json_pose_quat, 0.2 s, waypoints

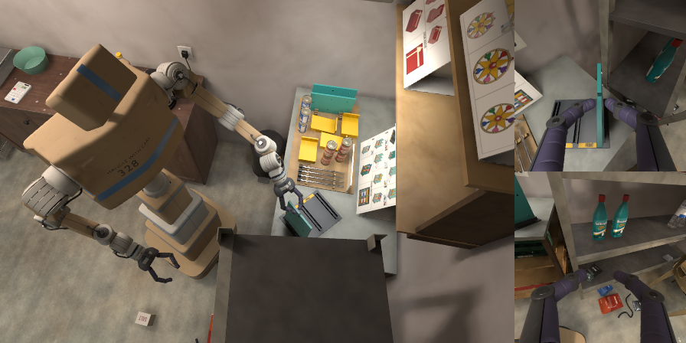R 334 -251 994, 85 11 -52, 17 -98 6, 40, tips 0 -29 146, 0 28 147. L 615 236 1080, 72 -23 -65, -32 -95 -2, 13, tips 0 15 146, 0 -14 146. Base. Camera 734 -193 2306, -26 35 -90, 82 57 -1
{"right": {"position": [0.334, -0.251, 0.994], "rotation": [0.016, -0.867, -0.087, -0.489], "gripper": 0.040, "thumb": [0.000, -0.029, 0.146], "index": [0.000, 0.028, 0.147]}, "left": {"position": [0.615, 0.236, 1.080], "rotation": [0.057, 0.897, -0.152, 0.412], "gripper": 0.013, "thumb": [0.000, 0.015, 0.146], "index": [0.000, -0.014, 0.146]}, "base": [0.000, 0.000, 0.000]}

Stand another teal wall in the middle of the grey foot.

{"right": {"rotation": [0.016, -0.868, -0.088, -0.489], "thumb": [0.000, -0.028, 0.146], "index": [0.000, 0.028, 0.146]}, "left": {"position": [0.608, 0.241, 1.105], "rotation": [0.058, 0.897, -0.152, 0.412], "thumb": [0.000, 0.014, 0.146]}}
